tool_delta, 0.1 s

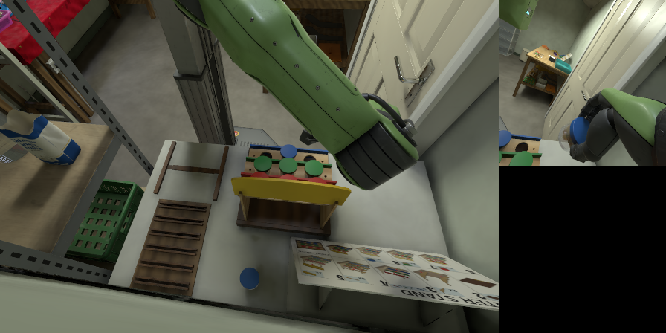R 194 399 306, 11 96 27, 51 -29 81, 44, tips 15 16 124, 24 75 125, 6 76 125, -11 43 56. Base. Camera 741, -5 85 52, 100 6 0

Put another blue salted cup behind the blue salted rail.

R493520540500494509486t501512498i499494499m500493498r500500500 B500500500
